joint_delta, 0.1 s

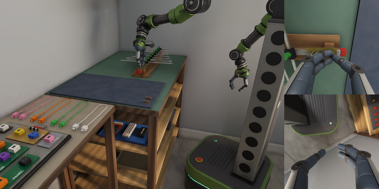R joints 0 -22 58 0 -69 0, 103 -221 673, 12 0 -99, 99 0 12, 30, tips 0 -24 146, 12 23 147, -12 23 147. L joints 0 19 57 -37 -91 -66, 536 285 879, 0 0 -100, -32 95 0, 0, tips 0 9 145, 12 -7 146, -12 -5 146. Torso joints 823. Base. Camera -284 1235 1260, 59 -69 -42, -76 -65 0

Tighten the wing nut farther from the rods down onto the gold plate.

R501501499500500500499t500500501 L494463553468577383500t500494498i500505498m500502499 B500500500
